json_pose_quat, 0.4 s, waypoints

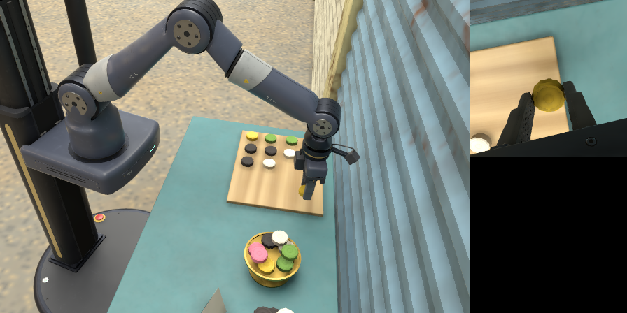R 644 68 81, 0 1 -100, 33 -94 -1, 36. Base. Camera 699 -669 792, -25 71 -65, 93 37 5
{"arm": {"position": [0.644, 0.068, 0.081], "rotation": [0.003, -0.986, -0.169, 0.000], "gripper": 0.036}, "base": [0.000, 0.000, 0.000]}

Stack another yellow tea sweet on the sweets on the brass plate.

{"arm": {"position": [0.640, -0.087, 0.117], "rotation": [0.000, -0.974, -0.225, 0.001], "gripper": 0.033}}
